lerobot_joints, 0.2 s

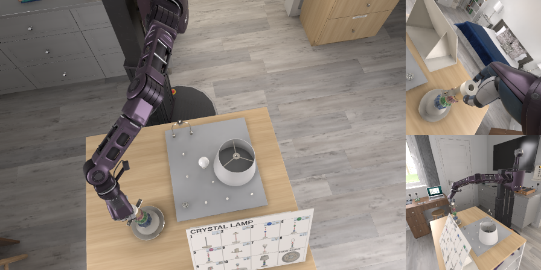R joints 148 78 70 45 -85 -63 -85, 42 -774 280, 0 0 -100, 63 -78 0, 17, tips 13 19 104, 13 60 106, 5 36 62, -8 34 55, -18 33 50. Torso joints 723. Base. Camera 324 -924 1248, -8 42 -91, 99 12 -3
{"j1.pos": 148.2, "j2.pos": 78.4, "j3.pos": 69.7, "j4.pos": 45.3, "j5.pos": -85.3, "j6.pos": -63.2, "j7.pos": -84.6, "grip.pos": 21, "thumb_x.pos": 12.6, "thumb_y.pos": 18.8, "thumb_z.pos": 104.5, "index_x.pos": 12.8, "index_y.pos": 60.4, "index_z.pos": 105.6, "middle_x.pos": 5.4, "middle_y.pos": 36.1, "middle_z.pos": 62.0, "ring_x.pos": -8.4, "ring_y.pos": 33.9, "ring_z.pos": 55.2, "little_x.pos": -18.2, "little_y.pos": 32.7, "little_z.pos": 50.0, "t1.pos": 722.7, "forward.pos": 0.0, "left.pos": 0.0, "turn_left.pos": 0.0}

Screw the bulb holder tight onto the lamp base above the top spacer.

{"j1.pos": 146.2, "j2.pos": 68.7, "j3.pos": 81.5, "j4.pos": 61.5, "j5.pos": -91.4, "j6.pos": -42.4, "j7.pos": -71.7, "grip.pos": 0, "thumb_x.pos": 13.6, "thumb_y.pos": 29.8, "thumb_z.pos": 102.5, "index_x.pos": 14.8, "index_y.pos": 47.4, "index_z.pos": 102.6, "middle_x.pos": 5.4, "middle_y.pos": 36.1, "middle_z.pos": 59.2, "ring_x.pos": -8.4, "ring_y.pos": 33.8, "ring_z.pos": 52.3, "little_x.pos": -17.3, "little_y.pos": 32.7, "little_z.pos": 48.1, "t1.pos": 723.2, "forward.pos": 0.0, "left.pos": 0.0, "turn_left.pos": 0.0}
